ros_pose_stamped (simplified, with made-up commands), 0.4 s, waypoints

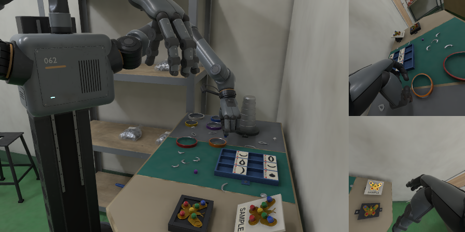R 586 17 371, 0 0 -100, 100 0 0, 96, tips 17 -13 122, 29 106 123, 6 107 125, -18 107 121. L 381 459 44, 0 0 -100, -85 52 0, 4, tips 17 -32 108, 25 -61 109, 6 -44 75, -13 -41 67. Base. Camera 972 -285 440, -73 60 -33, 63 77 1
right_pose: {position: {x: 0.5856, y: 0.0170, z: 0.3714}, orientation: {x: -0.707, y: -0.707, z: 0.000, w: 0.000}}
right_gripper: {position: 0.0960}
right_thumb: {thumb_x: 0.0169, thumb_y: -0.0127, thumb_z: 0.1219}
right_index: {index_x: 0.0291, index_y: 0.1060, index_z: 0.1235}
right_middle: {middle_x: 0.0056, middle_y: 0.1070, middle_z: 0.1246}
right_ring: {ring_x: -0.0180, ring_y: 0.1068, ring_z: 0.1211}
left_pose: {position: {x: 0.3808, y: 0.4590, z: 0.0443}, orientation: {x: -0.490, y: 0.872, z: 0.002, w: 0.001}}
left_gripper: {position: 0.0040}
left_thumb: {thumb_x: 0.0173, thumb_y: -0.0320, thumb_z: 0.1076}
left_index: {index_x: 0.0252, index_y: -0.0612, index_z: 0.1089}
left_middle: {middle_x: 0.0056, middle_y: -0.0439, middle_z: 0.0750}
left_ring: {ring_x: -0.0131, ring_y: -0.0406, ring_z: 0.0671}
base: {forward: 0.0000, left: 0.0000, turn_left: 0.000}

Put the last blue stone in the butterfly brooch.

right_pose: {position: {x: 0.5851, y: 0.0169, z: 0.3717}, orientation: {x: -0.707, y: -0.707, z: 0.000, w: 0.000}}
left_pose: {position: {x: 0.3586, y: 0.4945, z: 0.0420}, orientation: {x: -0.549, y: 0.836, z: 0.002, w: 0.000}}
left_gripper: {position: 0.0098}
left_thumb: {thumb_x: 0.0173, thumb_y: -0.0280, thumb_z: 0.1074}
left_index: {index_x: 0.0254, index_y: -0.0647, index_z: 0.1090}
left_middle: {middle_x: 0.0056, middle_y: -0.0439, middle_z: 0.0752}
left_ring: {ring_x: -0.0133, ring_y: -0.0406, ring_z: 0.0672}
